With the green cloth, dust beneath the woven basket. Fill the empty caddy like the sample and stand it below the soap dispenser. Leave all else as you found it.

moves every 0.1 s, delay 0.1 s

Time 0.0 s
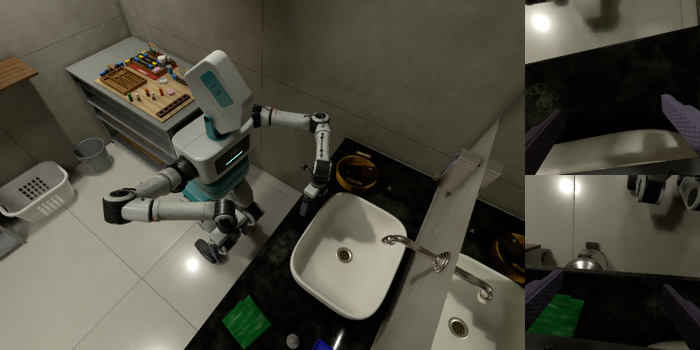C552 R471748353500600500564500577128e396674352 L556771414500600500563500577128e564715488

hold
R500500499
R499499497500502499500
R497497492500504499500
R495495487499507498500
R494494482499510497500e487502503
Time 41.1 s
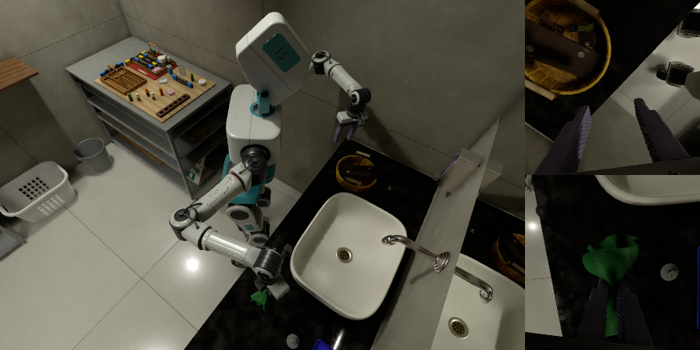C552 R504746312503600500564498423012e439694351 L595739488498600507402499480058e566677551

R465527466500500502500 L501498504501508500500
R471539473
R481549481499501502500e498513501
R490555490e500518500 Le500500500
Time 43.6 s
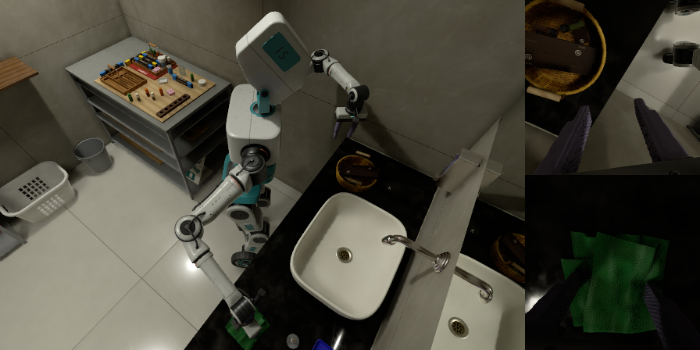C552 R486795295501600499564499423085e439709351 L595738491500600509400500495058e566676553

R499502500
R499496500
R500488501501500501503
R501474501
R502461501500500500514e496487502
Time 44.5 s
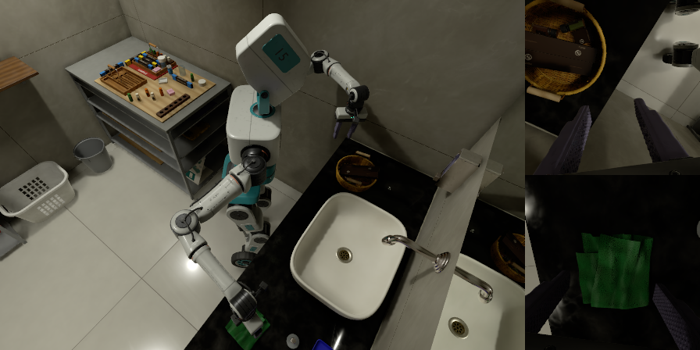C552 R487773296500600500564500423115e437702352 L595737491499600509400500495058e565677553

R506470505e501492499 Le499499501
R503482503
R501492501
hold
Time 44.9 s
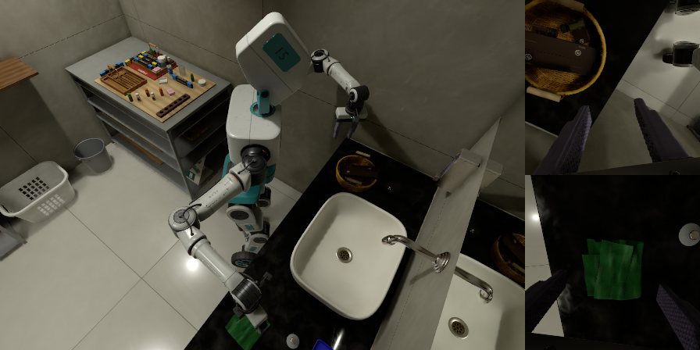C552 R490760298500600500564500423120e437698352 L595738491499600509400500495058e565676553

R501500500
hold
hold
hold
R505497504
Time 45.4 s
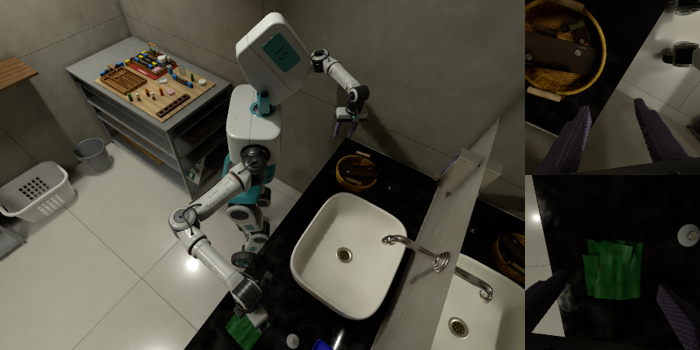C552 R490759298500600500564500423120e438697352 L595737491499600509400500495058e565676553

R511493510500500500494
R520487519
R529483527500500500488
R535482532e509498492
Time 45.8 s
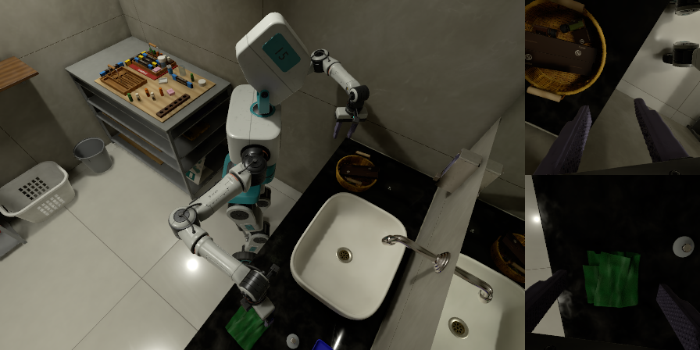C552 R496755304500600500564500423120e438696352 L595737491500600509400500495058e565676553

R538483534501499500489
R540486535501498500500e516486488
R541490537501498500494
R541494538501497500500
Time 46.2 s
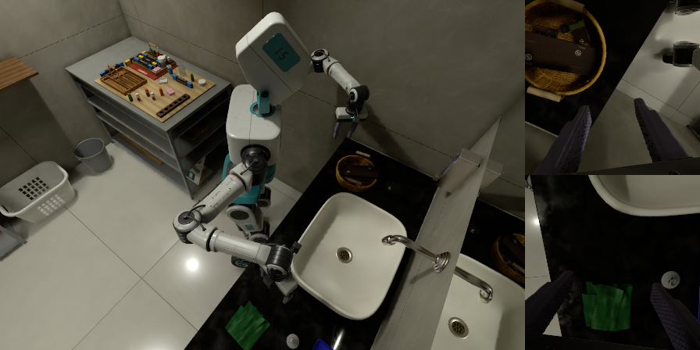C552 R513748319499600500565500424097e443693347 L595738491499600509400500495058e565676553

R541497537501497500495
R541499537500497499500
R541500537500497499495
R539500535501497500500
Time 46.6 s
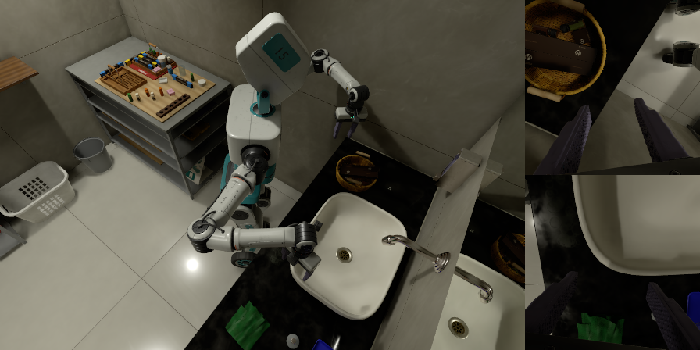C552 R532746336500600499569500427087e456691339 L595738491500600509400500495058e565676553

R535500531501497500500
R526500523501497499500
R516500515
R507500507
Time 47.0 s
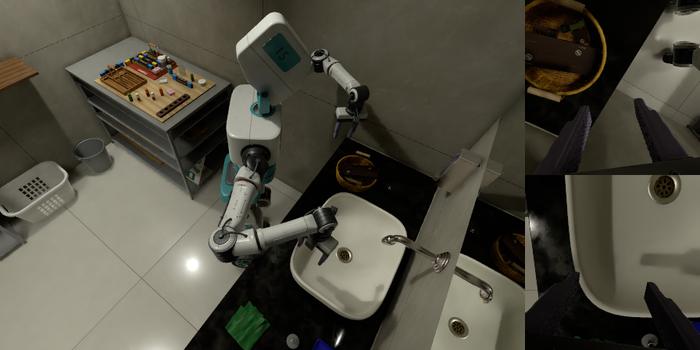C552 R545746348500600500572500430087e472693333 L595738491500600509400500495058e565676553

hold
hold
hold
B493500504
